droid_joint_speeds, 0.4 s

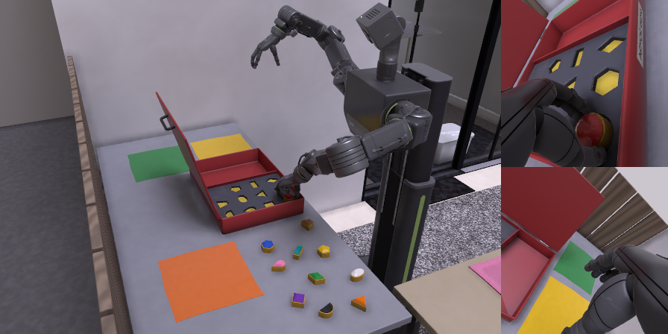R joints 46 110 -8 122 -73 81 -153, 353 -380 438, 0 0 -100, 100 0 0, 81, tips 13 -10 103, 18 89 104, 3 89 105, -11 90 102, -24 88 86. L joints 94 28 -127 125 27 -47 85, 390 9 62, 0 0 -100, -72 70 0, 35, tips 12 -15 104, 21 -63 105, 6 -62 105, -9 -36 47, -18 -35 43. Torso joints 731. Base. Camera 861 1223 951, -22 -83 -51, -96 27 -2

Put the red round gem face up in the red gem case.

[0.00, 0.00, 0.00, 0.00, 0.00, 0.00, 0.00, 0.00, 0.000, 0.000, 0.000, 0.000, 0.000, 0.000, 0.000, 0.000, 0.000, 0.000, 0.000, 0.000, 0.000, 0.000, 0.000, 0.00, 0.00, 0.00, 0.00, 0.00, 0.00, 0.00, 0.53, -0.003, 0.043, 0.008, 0.002, -0.022, 0.003, 0.001, -0.022, 0.005, 0.000, 0.000, 0.000, 0.000, 0.000, 0.000, 0.000, 0.000, 0.000, 0.000]
